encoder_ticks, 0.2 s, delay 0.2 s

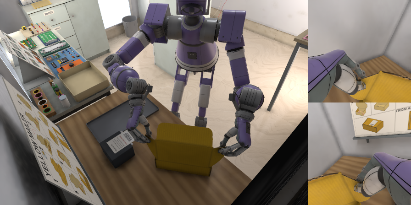R joints 93 36 -61 97 37 -57 99, 668 -48 183, 29 66 -69, 92 -40 0, 0, tips 15 39 124, 19 51 125, 5 51 124, -12 50 123. L joints 61 21 1 105 27 -80 58, 642 232 183, 41 -59 -70, -82 -57 0, 0, tips 16 -38 124, 27 -49 125, 4 -50 125, -13 -50 122. Torso joints 390. Base. Camera 1105 178 883, -65 -27 -71, -31 95 -8
3110,2453,1349,3147,2471,1396,3173,0,15,39,124,19,51,125,5,51,124,-12,50,123,2744,2288,2062,3239,2361,1142,2703,0,16,-38,124,27,-49,125,4,-50,125,-13,-50,122,390,0,0,2048

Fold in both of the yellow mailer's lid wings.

3090,2351,1337,3208,2247,1121,3432,0,18,66,111,19,34,117,5,47,122,-12,43,119,2722,2194,1981,3336,2047,1052,2921,0,18,-67,111,20,-35,118,5,-43,121,-11,-43,119,390,0,0,2048
